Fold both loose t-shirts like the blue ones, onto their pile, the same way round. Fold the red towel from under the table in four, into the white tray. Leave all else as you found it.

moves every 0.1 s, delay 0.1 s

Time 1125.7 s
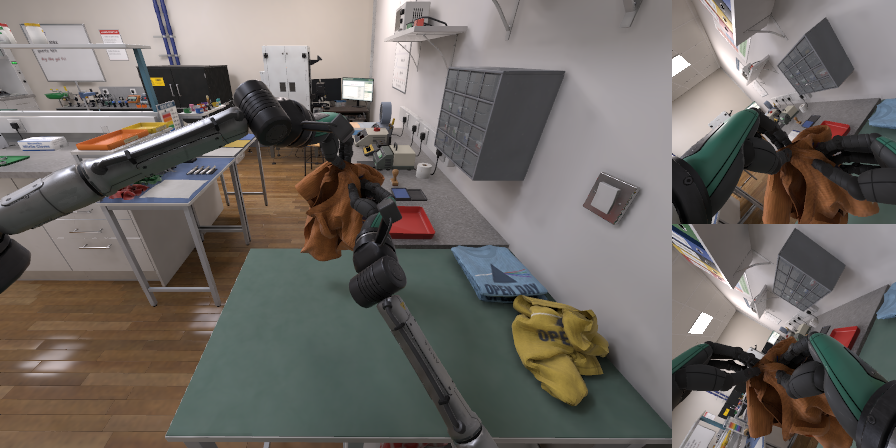C531 R512553375443483581582500558000t517545621i521560625m504559625r488555622l472558609e559604261 L506542383525586544457550425001t514458623i520442626m505442625r488448622l472446609e417534295 E500530

Rt501515493i500486495m500494498r500499500
Rl500499500
hold
Rt501516493r500499500l500499500
Ri498485495
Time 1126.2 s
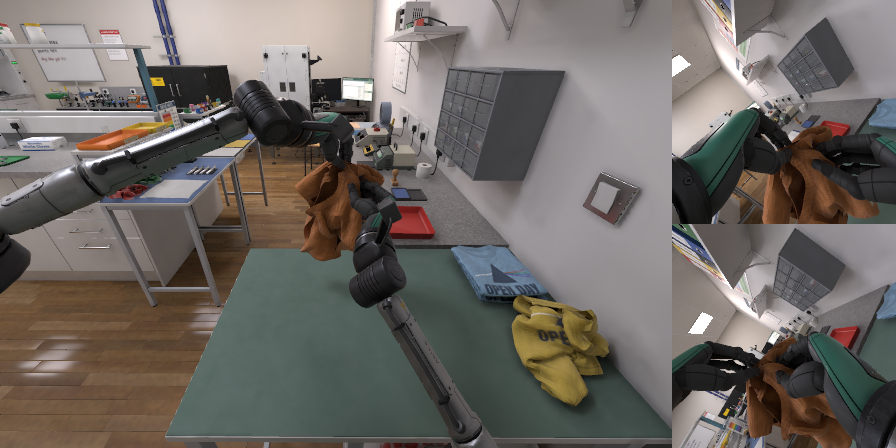C531 R512553375443483581582500558000t517545621i522559625m504558625r488554622l473556609e559604261 L506542383525586544457550425001t514458623i520442626m505442625r488448622l472446609e417534295 E500530

hold
Rm501494497r500499499l500499500
Rt501517492
Rr500499500
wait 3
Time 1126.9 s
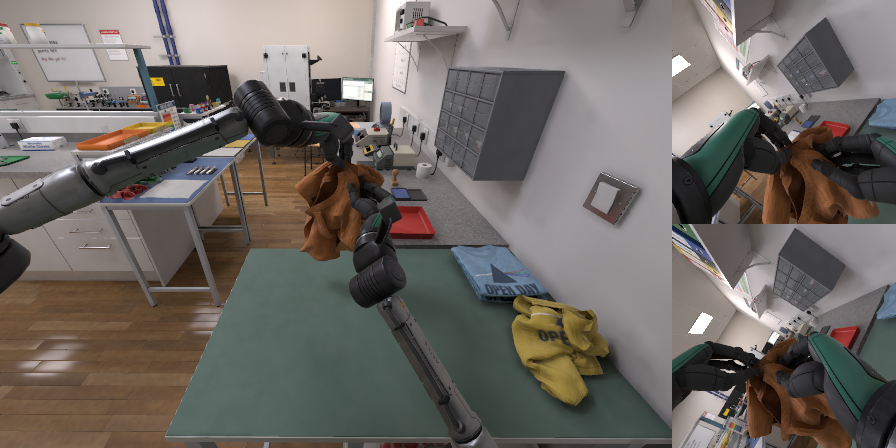C531 R512553375443483581582500558000t517545622i521559626m505557625r488553622l473555609e559604261 L506542383525586544457550425001t514458623i520442626m505442625r488448622l472446609e417534295 E500530

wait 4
L500500500t504481491
Lt503491496i501506497m499500499r499494500l499494501
Lt502510500i501493499m499490500r500486500l499488501
Lt501522502i501486500m500487501r500482500l501480500
Lt500525502i500483500m500486500r501488499
